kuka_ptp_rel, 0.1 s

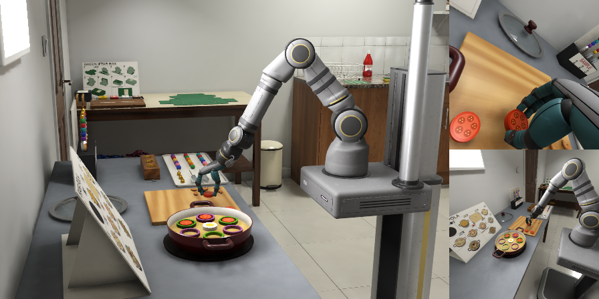R joints 19 30 4 123 -127 15 141, 475 -133 864, 0 0 -100, 84 -54 0, 29, tips 13 18 104, 18 59 105, 3 59 105. Torso joints 582. Base. Camera 782 1509 1424, -21 -95 -24, -98 21 0

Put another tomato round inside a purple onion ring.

PTP_REL {A1 -7.82, A2 -1.22, A3 -5.56, A4 -0.30, A5 10.48, A6 -1.88, A7 -9.09}
GRIP(13.4)
